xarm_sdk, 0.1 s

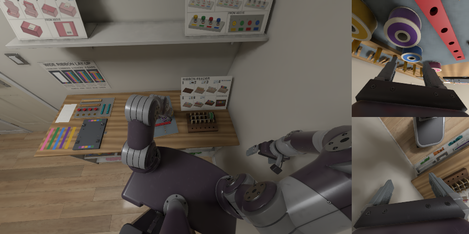R 276 -319 308, 0 0 -100, 0 100 0, 94. L 453 376 58, 22 60 -77, -94 35 1, 66. Base. Head 21 59. Camera 5 24 913, 48 18 -86, 36 -93 0
right.set_servo_cartesian([276.3, -318.8, 307.5, 180.0, -0.1, -180.0])
right.set_gripper_position(850)
left.set_servo_cartesian([452.5, 376.4, 57.8, 179.5, 39.7, -110.7])
left.set_gripper_position(601)
base.move(0.0, 0.0, 0.0)
head.move(21.0, 59.1)

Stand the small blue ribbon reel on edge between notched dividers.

right.set_servo_cartesian([276.5, -318.5, 307.6, 180.0, -0.1, -180.0])
left.set_servo_cartesian([452.5, 376.9, 41.0, 179.7, 39.9, -110.5])
base.move(0.0, 0.2, 0.0)
